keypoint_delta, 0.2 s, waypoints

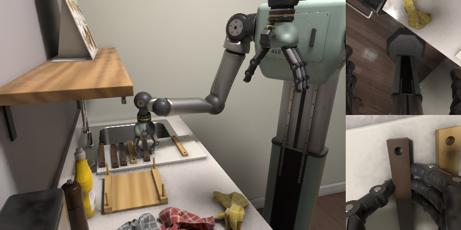R -125 520 986, 0 100 0, -98 0 -17, 18, tips 0 -20 144, 23 16 146, 0 16 146, -23 16 146. L 266 138 656, 0 100 0, -70 0 71, 126, tips 0 76 145, 23 -74 147, 0 -74 147, -23 -74 147. Base. Camera 1465, 0 33 94, 100 1 0

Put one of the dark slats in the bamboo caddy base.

R500494500485501497514501502t500526487i500487495m500486495r500486495 L500500500500500500500500500 B500500500
